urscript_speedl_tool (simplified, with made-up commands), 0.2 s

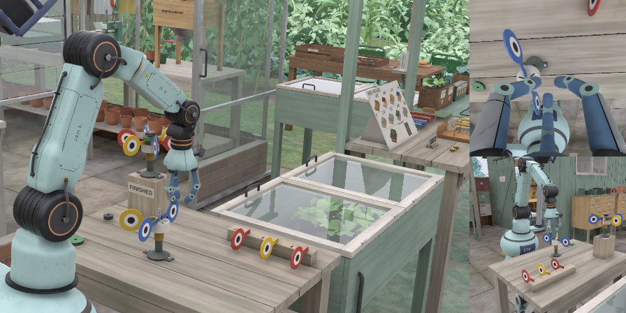R -125 662 1750, -1 100 2, 40 2 -92, 24, tips 0 -20 147, 17 10 147, -17 10 147. Base. Camera 852, 1 29 96, 100 -5 0

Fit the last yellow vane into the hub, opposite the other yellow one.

speedl(in_tool([0.260, 0.116, 0.049, 0.00, 0.05, -0.67]), a=5)
rq_move(211)
set_thumb([0.000, 0.000, 0.000])
set_index([0.000, 0.000, 0.000])
set_middle([0.000, 0.000, 0.000])
set_base([0.000, 0.000, 0.00])
